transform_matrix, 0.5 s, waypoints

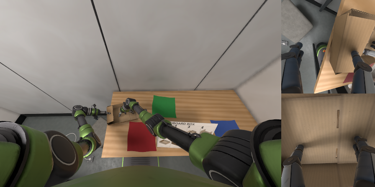R 483 151 16, 0 -1 -100, 27 -96 1, 126, tips 0 -75 146, 12 74 147, -12 74 147. L 448 374 68, 8 -32 -94, 21 -92 33, 126, tips 0 72 147, 12 -74 147, -12 -74 147. Base. Camera 101 0 967, 56 0 -83, -1 -100 0
right matrix: 0.964 0.267 0.001 0.483 0.267 -0.964 -0.006 0.151 -0.001 0.006 -1.000 0.016; gripper: 0.126; thumb: 0.000 -0.075 0.146; index: 0.012 0.074 0.147; middle: -0.012 0.074 0.147
left matrix: 0.975 0.209 0.077 0.448 0.223 -0.921 -0.320 0.374 0.004 0.329 -0.944 0.068; gripper: 0.126; thumb: 0.000 0.072 0.147; index: 0.012 -0.074 0.147; middle: -0.012 -0.074 0.147
base: 0.000 0.000 0.000

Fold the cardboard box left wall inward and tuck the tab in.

right matrix: 0.964 0.267 -0.005 0.479 0.266 -0.964 -0.013 0.147 -0.008 0.011 -1.000 0.003; gripper: 0.117; thumb: 0.000 -0.070 0.147; index: 0.012 0.070 0.148; middle: -0.012 0.067 0.149
left matrix: 0.967 0.225 0.121 0.443 0.255 -0.879 -0.402 0.394 0.016 0.420 -0.908 0.077; thumb: 0.000 0.073 0.146; index: 0.012 -0.073 0.147; middle: -0.012 -0.073 0.147
